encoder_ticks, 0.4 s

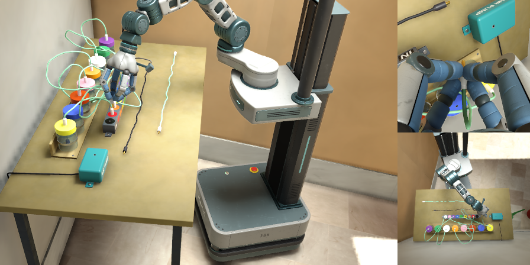R joints 56 -78 34 77 -15 41 26, 658 143 193, 34 35 -87, 92 7 39, 13, tips 0 -14 155, 11 0 154, 0 18 157, -18 0 157. Torso joints 582. Base. Camera 734 1453 1049, -23 -76 -61, -97 24 6
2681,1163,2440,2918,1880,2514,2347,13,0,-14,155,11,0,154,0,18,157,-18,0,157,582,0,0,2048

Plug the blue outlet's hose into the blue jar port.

2662,1138,2431,2908,2075,2501,2112,0,0,-13,154,10,0,153,0,9,153,-9,0,153,582,0,0,2048
